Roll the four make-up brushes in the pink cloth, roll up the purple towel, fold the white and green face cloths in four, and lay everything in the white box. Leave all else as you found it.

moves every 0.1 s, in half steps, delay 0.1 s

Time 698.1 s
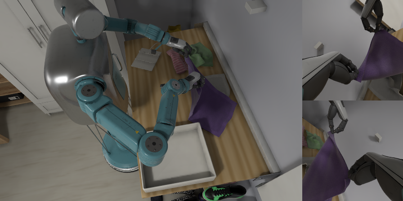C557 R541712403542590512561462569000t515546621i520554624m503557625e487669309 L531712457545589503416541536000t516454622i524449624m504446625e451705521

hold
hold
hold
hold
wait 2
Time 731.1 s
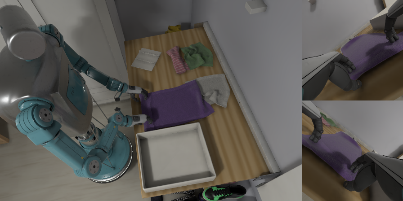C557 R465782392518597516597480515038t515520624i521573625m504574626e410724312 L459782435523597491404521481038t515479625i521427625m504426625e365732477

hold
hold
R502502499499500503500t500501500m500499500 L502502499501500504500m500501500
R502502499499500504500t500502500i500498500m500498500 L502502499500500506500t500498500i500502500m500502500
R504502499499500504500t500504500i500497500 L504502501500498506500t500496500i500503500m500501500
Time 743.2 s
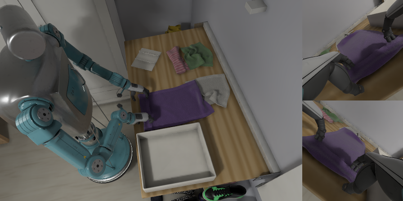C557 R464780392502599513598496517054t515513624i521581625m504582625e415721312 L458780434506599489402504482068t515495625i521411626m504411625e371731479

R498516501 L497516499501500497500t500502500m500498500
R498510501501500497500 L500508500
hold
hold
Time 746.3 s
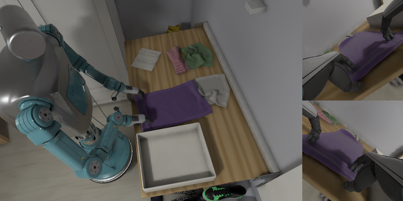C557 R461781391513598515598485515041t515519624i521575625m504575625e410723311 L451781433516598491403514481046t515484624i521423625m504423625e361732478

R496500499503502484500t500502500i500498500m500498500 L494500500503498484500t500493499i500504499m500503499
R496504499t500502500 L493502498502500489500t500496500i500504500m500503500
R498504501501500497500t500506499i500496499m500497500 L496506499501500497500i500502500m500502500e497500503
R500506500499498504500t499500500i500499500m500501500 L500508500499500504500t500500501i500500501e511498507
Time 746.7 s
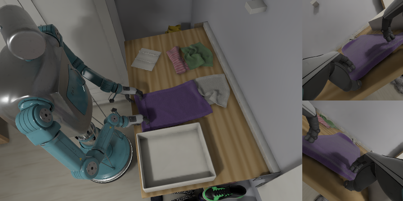C557 R461781391522596516596476514036t515521624i521573625m504573625e407724311 L450781433525597493405523480037t515478624i521427625m504426625e357732477

R500508500499498509500t500505499i500496500m500499500 L502508499499502509500t500499500i500501500m500501500e515498505
R503504501498498507500t500499500i500500501m500499500 L500504500498502507500t500492498i500505499m500503499
Rt500503500i500498500 Lt500499500i500502500m500501500
R500500500t500498501i500501500 Lt500501500
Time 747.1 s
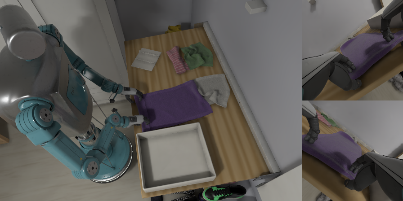C557 R461783391517597516597480515031t515525624i521570625m504572625e408724311 L450783433520598492404519481031t515475624i521429625m504428625e359732478

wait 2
Rt500499500 Lt500501500
Rt500500499m500499500
R502500499501502502500t500501500i500499500m500498500 L502500499t500497500i500503500m500501500
Rt500502500i500498500 L504500501t500499500i500502500m500502500
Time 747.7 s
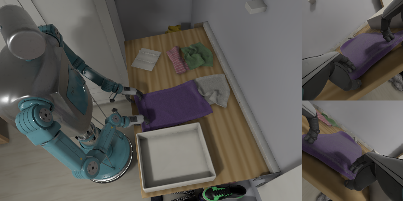C557 R461783391517597516597481515032t515524624i521570625m504571625e408724311 L450783433520598492404519481034t515477624i521429625m504428625e359732478

R504500501499500503500t500502500m499500500 L504500501501498502500t500498500m500501500
R504500501t500507499i500496499m500498500 L506500500t500494499i500504499m500503500
R504500501t500503500i500497500m500496500 L506500500t500496500i500503500m500504500
R504500501500502500500t500503500i500498500m500499500 L505500502t500498500i500502500m500501500
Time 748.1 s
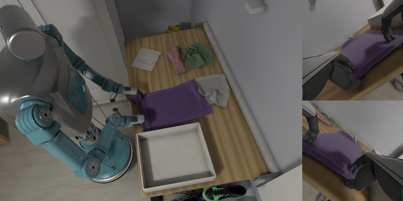C557 R461783391516598515597482515026t515528624i521567625m504569625e409724311 L451782433520598492404518480027t515474624i521432625m504431625e361732478

R505500502t500499500m500499500 L505500502t500494499i500505499m500502499
R504500501t500503500i500496500m500496500 L505500502t501487497i500509498m500504499
R506500500 L504500501499500498500t501487497i500509498m500505499
R506500500501500497500i500496500m500496500 L504500501501500496500t501490497i500507498m500505499
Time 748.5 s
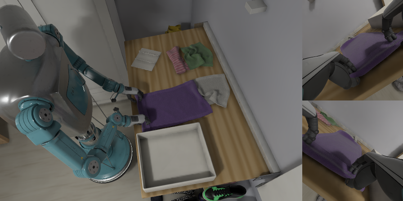C557 R463782392516598515597482514019t515530624i521563625m504565625e410724312 L453782434520598492404518480010t516463622i521440624m504435624e361732478

R504500501501500496500t500503500i500497500m500495500 Lt500493498i499505499m500504499
Rt500504499m500499500 L502500499499500498500i499505499
Rt501510497i500494498m500497499 Lm500503500
Rt501515495i499490497m500496498 Lt500494498i500505499
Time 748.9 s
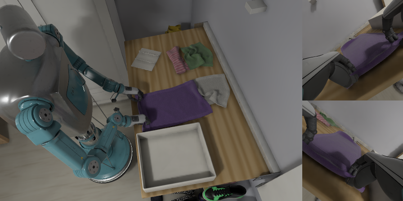C557 R463782392518597515597480514014t515533624i521561625m504562625e409724312 L453782434522597492404520480005t516461622i520442623m504438623e361732477

R500500500 Lm500503500
Rt501508498 Lt500493498i500506499
Rm500498500 Li500506498m500503499
Lt500492498
Rt501505498i500495498
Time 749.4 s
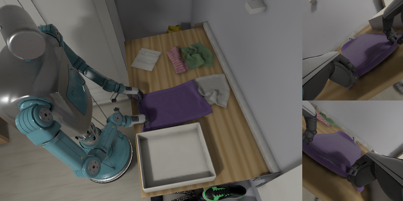C557 R463782392518597515597480514002t516540622i521556624m504557624e409724312 L453782434522597492404520480003t516461623i521443625m504441625e361732477

Rt500503499i500496499 Lt500494499i500505499m500502500
Rt501506498i500494498m500498499 Lt500492498i500507498m500503500
Rt501509497i500493497 Lt500491497m500504499
Rm500497499 Lt500490496i499509497
Lm500504498
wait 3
R503496501501500502500 L503496501501500502500m501504499
R505490502500498506500 L507488502500502506500
R509482501498496513500 L511482502498502511500
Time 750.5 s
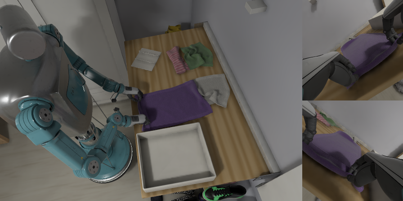C557 R463782392517597515597481514001t516540622i521557624m504557624e410724312 L453782434521597492404519480003t516461623i521443625m504442624e362732478

R513478502497496516500 L514478503495504517500
R514478503496496518500 L514478503497504520500
R514480503497498520500 L516478503497504520500
R516482503497498520500 L518482502497502520500
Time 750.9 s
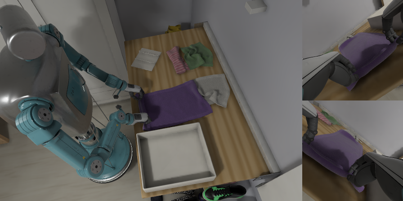C557 R465778392505599513598493518001t516540622i521557624m504556623e416720312 L456778434509599490402507482003t516461623i520444625m505443624e369731480

R518484504497498520500i500492498 L520484501497500520500
R518486504495500523500e539480514 L520486503497500522500
R518488504495500523500t501509497 L518488504497500522500
R515492501496500518500 L516492503496500518500
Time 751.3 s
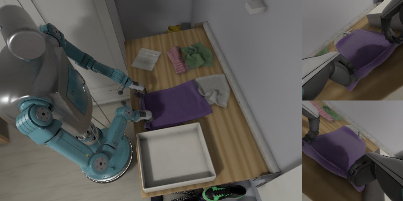C557 R468775393489599511598509518001t516540622i522556624m504556623e424717315 L459774435494599487402491483003t516462623i520444624m505443624e379729479

R511494502498502513500t501510497m500498500 L511496502497498514500t500488496
L507498502
R503498501t501511496i499492497
Li500508497
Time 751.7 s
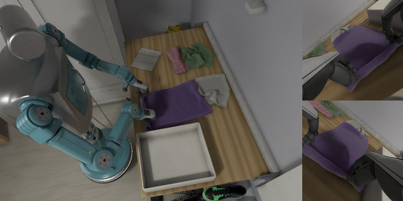C557 R470774393481598509597517517001t516540623i522556625m504555624e426716317 L461774435485598485403483482003t516462623i520444624m505443624e382728478

Rm500498499
hold
R502502499499500503500 L502500499501500502500m500503499
R506502500498500507500 L506500500499500504500
R513502502499500509500 L513500502499502509500
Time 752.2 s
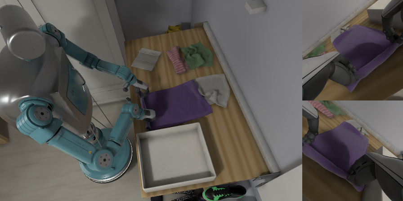C557 R471774393480597509597519517001t516540623i521556624m504555624e426715317 L461774435484598485403482482003t516462623i521444624m505443624e383728478

R520502503498498511500 L521502505498502511500
R523504505497498514500 L523506505497500514500
R523504505497500514500 L523506505497500514500
R520508503498500513500 L522506503498500511500
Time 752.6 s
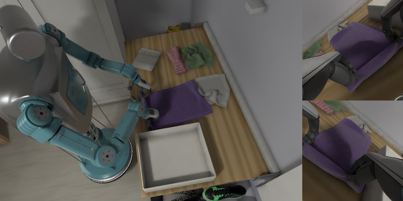C557 R474774394471595507594528517001t516540623i521556624m504555624e430714322 L465774436475595483405472483003t516462623i521444624m505443624e390726476

R520510503500500511500 L523508505498500511500
R520512503499500509500 L522512503498500511500
R518512504497500510500 L520512503499500509500
R516514503497500510500 L518514502499500509500
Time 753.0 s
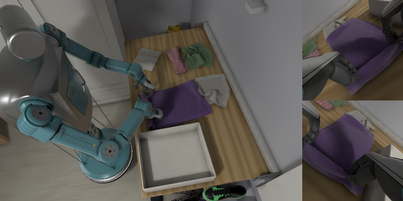C557 R478777394463593506592536517001t516540623i521556624m504555624e433712327 L469776437468593482408465484003t516462623i521445624m505443624e396723473

R516514503499500509500 L518514502499500509500
R513514502500500506500 L516514503498500507500
R511512500499500504500 L510512503499500504500
R506508500499500503500 L505508502
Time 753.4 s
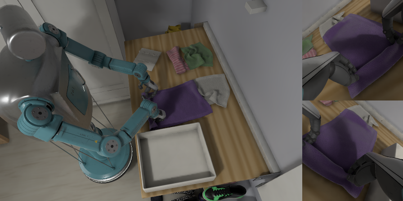C557 R481780395458591505590540517001t516540623i521556624m504555624e435712331 L472779437463591481410460484003t516462623i521445624m505443624e401721471

hold
hold
hold
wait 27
R503500501501500496500 L504500499501500497500
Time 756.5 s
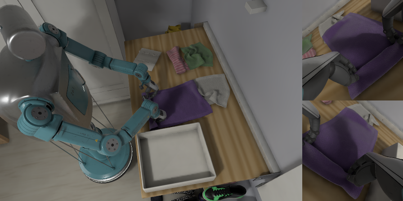C557 R481780395458591505590541517001t516540623i521556624m504555624e435711332 L472780437463591481410460484003t516462623i521445624m505443624e401721471

R507502502501500491500 L506502500501500491500
R509502501503500486500t500507497i499495498m501500500 L508502499502500487500t500491497i500505498m500502499
R511502502504500482500t499499500i499501500m500503501 L510502503502500482500t499500499i500499500m500498500
R511502502503500480500t499492502i500507501m500507502 L511500500501500480500t499506501i500493501m500494501
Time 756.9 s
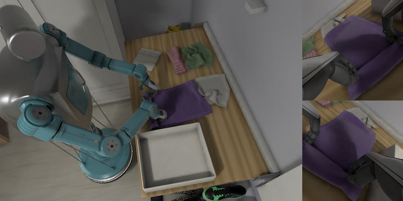C557 R483780395466594506593532517002t516539623i521556624m504556624e434713330 L474780437471594482407468484004t516462623i521444624m505443624e399722471

R510500503504500482500i500505501 L511500500502500482500i500494501m500495501
R509498501504500482500t500488501i500510501m500509501 L511498500504500482500t499511501i500490501m500492501
R509498501504500482500t500496500i500502500m500502500 L509496501504500482500t499505500i500497500m500497500e486506514
R507494502502500482500t500494500i500506500m500506500e495502485 L505492502504502482500t500508500i500493500m500493500
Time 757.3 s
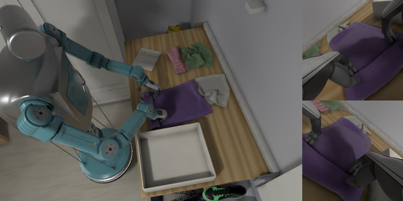C557 R486780396479597509597519518021t515529624i521565626m504565626e431714327 L477780438483597485403481483021t515471624i521435625m504435625e395724473

R507486502502500482500t500499500i500501500m500501500 L507486502502502482500t500501500i500499500m500498500
R504482501502500482500t500494500i500507500m500507500 L504484501503500484500t500506500i500493500m500494500
R498484501503500484500t500498500i500501500m500501500 L500484500503498484500t500502500i500498500m500498500
R491482499503500486500t500493500i500506500m500506500 L493482498503498484500t500507500i500493500m500493500
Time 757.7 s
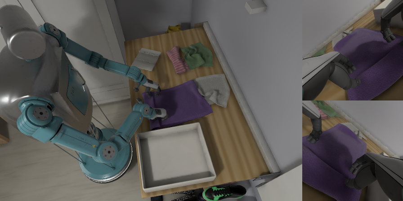C557 R487777396493599511598505518029t515525624i521569625m504569626e430715324 L478776438497599487402495483031t515476624i521430625m504430625e392725475

R486480497503502486500t500498500i500501500m500501500 L487480498502498487500t500502500i500498500m500498500
R480478497502502487500t500493500i500507500m500507500 L480480497502498487500t500506500i500494500m500494500
R473478495502502487500t500499500i500501500m500501500 L475480496502498487500t500502500i500498500m500498500
R473480497502502489500t500495500i500505500m500505500 L475482496502500489500t500504500i500496500m500496500
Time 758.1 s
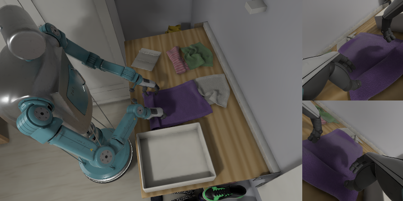C557 R483772395503599513598495517038t515520624i521573626m504573626e426717319 L474772437507599488402505481041t515481624i521425625m504425625e385728477

R480486497 L480488499502500493500i500498500
R490494497501500497500 L489494500
L497498499
R500500500
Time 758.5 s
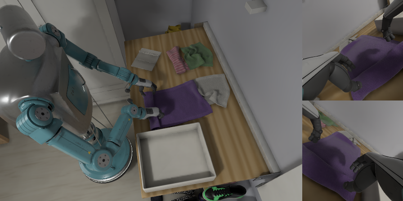C557 R481771395505599514598493516044t515517624i521576626m504577626e424717317 L472771437509599489402507481044t515483624i521423625m504423625e382729478

hold
hold
R491502499501500496500 L491502499501500496500i500501500m500501500
R480504497500502489500t500502500i500499500m500499500 L480504497503498490500t500498500i500502500m500503500
R470508494501502485500i500498500m500498500 L466508495503498484500t501496500i500503500m500501500
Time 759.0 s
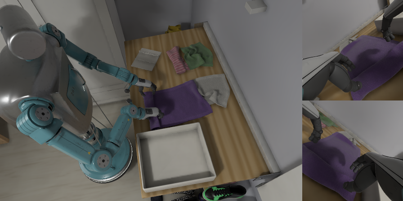C557 R479771395508599514598489516044t515517624i521576626m504576626e422718316 L471771437512599490402510481043t515482624i521424625m504424625e379729478

R465510491502502482500t500503500i500497500m500497500 L462510495504498482500t500498500m500502500
R469514492501502485500t501505499m500498499e471512485 L466514495503498484500t500498500i500502500
R477516495502500489500t500501500i500498500m500498500 L477516495502498489500t501493499i500505499m500503499
R489520498502500493500 L489520498502500493500t500499500i500501500m499500500
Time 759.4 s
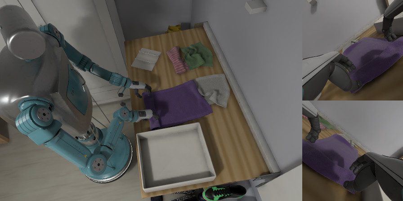C557 R473774393520597516596478515037t515521624i521573626m504573625e416721313 L464774436524597492404522480034t515477624i521428625m504426625e370732477

R496524499m501500500 L495524498t500496500i500503500m500501500
R498530501t500501500m500499500 L498528501t500503501i500499501
R501532502t500501500 L500532500i500499500
R503530501 L501530502t500502500m500501500
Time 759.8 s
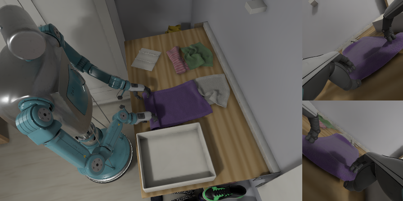C557 R473780393520597516596478515037t515521624i521573626m504572625e414723315 L464780436524597493405522481036t515479625i521428626m504427625e368732476

R502522499 L502524499
R500512500
L500504500
hold
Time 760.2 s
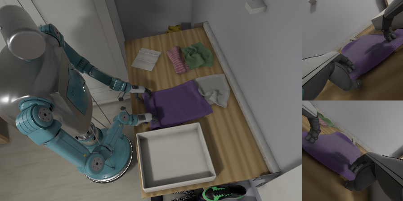C557 R473782393520597516596477515036t515521624i521573626m504572625e413724316 L464782436524597493405522480036t515478624i521428625m504427626e368732475

hold
Lm500500501
Rt500502500i500498500m500499500 Lt500498500i500501500
R502500499t500506499i500495499m500498499 L502500499t500494499i500504499m500501499
R504500499t500501500i500499500m500499500 L504500501499498498500t499500500i500501500m500501500
Rt500504499i500497499m500498499 L504500501t500496500i500503500m500502500
R504502499499500498500t500500501i500499500m500499500 L504500501t500500501i500500501
R506500500t500501500i500499500m501500500 L505500502t500501500i500499500m500499500
